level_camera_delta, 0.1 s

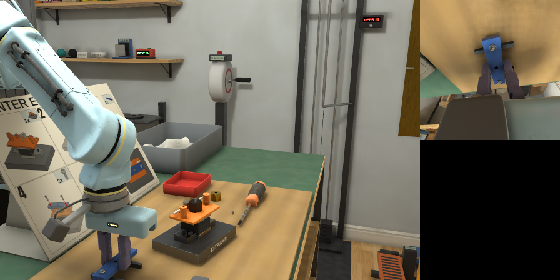R -158 326 565, 0 100 0, 94 0 -34, 21. Base. Camera 361, 0 23 97, 100 0 0

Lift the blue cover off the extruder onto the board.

R500506500500500500479 B500500500
